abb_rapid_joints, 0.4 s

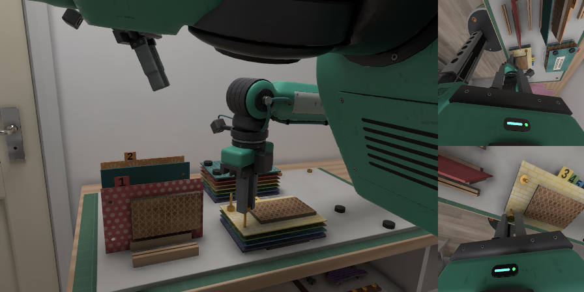R joints 67 4 -89 106 -112 95 69, 396 109 942, -1 1 -100, 51 -86 -1, 16. L joints 105 69 -93 122 120 -86 120, 437 264 1176, -15 -34 -93, 92 -40 0, 28. Torso joints 720. Base. Camera -116 355 1211, 91 -33 -26, -34 -94 2
T_ROB_R: MoveAbsJ [67.0,4.5,-88.7,105.7,-112.1,95.0,69.4], vmax, fine, tool0;
T_ROB_R: g_MoveTo 15.8;
T_ROB_L: MoveAbsJ [105.4,68.8,-92.6,121.5,119.6,-85.9,120.1], vmax, fine, tool0;
T_ROB_L: g_MoveTo 27.8;
Set_torso [719.7];
Set_base [0.0,0.0,0.0];

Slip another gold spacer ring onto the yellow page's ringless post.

T_ROB_R: MoveAbsJ [66.4,4.5,-89.4,105.1,-112.8,94.3,69.0], vmax, fine, tool0;
T_ROB_R: g_MoveTo 12.3;
